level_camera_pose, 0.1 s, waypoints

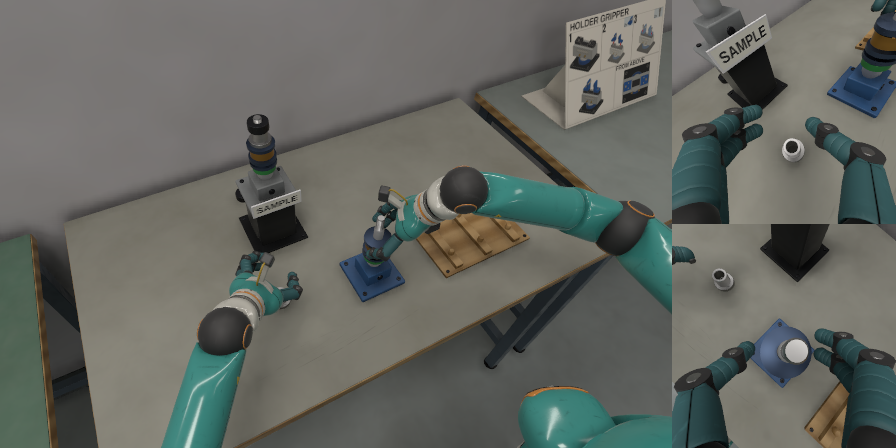R 100 678 510, -47 85 24, 31 -10 95, 64, tips 0 -41 145, 12 40 147, -12 40 146. L -96 697 439, 19 57 80, 91 21 -36, 46, tips 0 32 145, 12 -31 146, -12 -31 147. Base. Camera 824, 2 78 62, 100 -3 0
R525670377453585524531490595064t500500500i500500500m500500500 L476674360519557580591521464046t500500500i500500500m500500500 B500500500

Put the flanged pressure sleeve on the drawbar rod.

R527669377453585524530490595064 L476676360519556580591521464045
